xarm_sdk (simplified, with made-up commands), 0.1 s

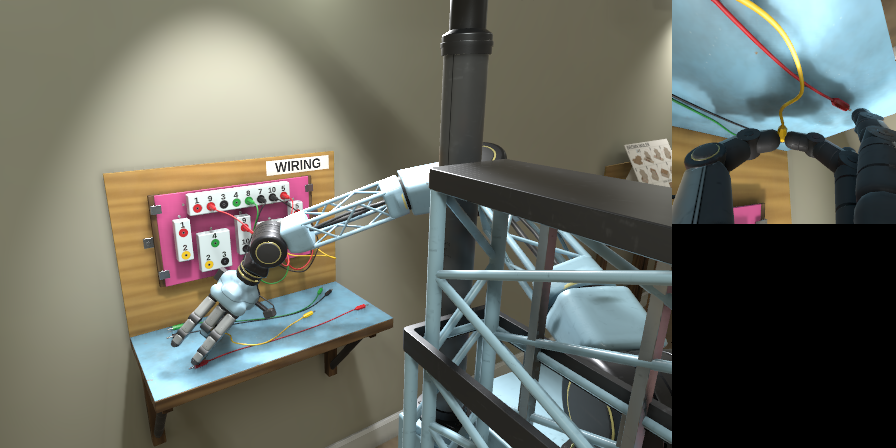R -319 762 786, -46 33 -82, -67 -74 8, 4, tips 0 -17 158, 30 97 176, 0 11 161, -30 95 176. Base. Camera -457 -247 1342, 41 87 -29, 90 -43 -1
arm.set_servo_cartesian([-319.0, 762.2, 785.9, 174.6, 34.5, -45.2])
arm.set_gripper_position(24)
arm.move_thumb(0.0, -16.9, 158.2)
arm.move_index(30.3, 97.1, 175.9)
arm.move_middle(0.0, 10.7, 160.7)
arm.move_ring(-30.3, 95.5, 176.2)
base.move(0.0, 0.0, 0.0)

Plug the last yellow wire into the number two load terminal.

arm.set_servo_cartesian([-310.4, 752.8, 798.4, 177.4, 33.7, -46.3])
arm.set_gripper_position(0)
arm.move_thumb(0.0, -9.2, 153.9)
arm.move_index(30.3, 97.0, 176.0)
arm.move_middle(0.0, -1.3, 154.1)
arm.move_ring(-30.3, 95.1, 176.4)
base.move(-0.2, 0.0, 0.0)
